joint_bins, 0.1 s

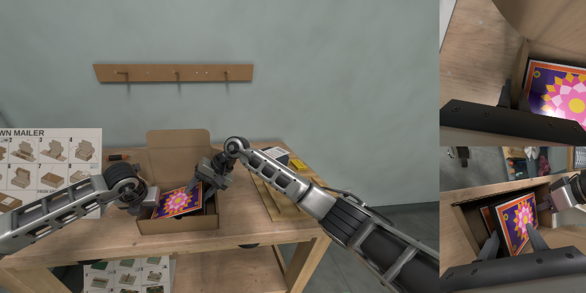R joints 60 15 -53 79 -101 80 -130, 503 38 961, -1 60 -80, -1 80 60, 55. L joints 57 45 -64 104 -128 84 54, 505 200 901, 36 0 -93, 1 -100 0, 9. Torso joints 428. Base. Camera 131 -7 1330, 88 -7 -47, -8 -100 0

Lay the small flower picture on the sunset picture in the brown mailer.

133 123 121 124 123 133 133 137 128 128 128 128 128 128 128 10 128 128 128 128
